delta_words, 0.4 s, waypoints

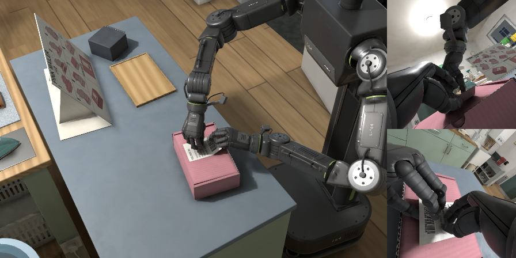R -33 1146 953, 11 99 -1, -36 3 -93, 7, tips 13 29 104, 20 50 105, 6 48 105, -8 34 56, -18 33 51. L 16 1129 954, -81 54 21, 56 83 3, 19, tips 12 -20 104, 20 -52 105, 6 -52 105, -8 -34 55, -18 -33 50. Base. Camera 2089, -4 75 66, 100 5 0

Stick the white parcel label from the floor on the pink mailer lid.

R down 2 tipaway 0 open 2t499500500i500500500m500504502r499500500l500500500 L right 14 up 11 away 5 tipaway 0 close 4t500495500i501500500m500500500r500500500l501500499 B500500500
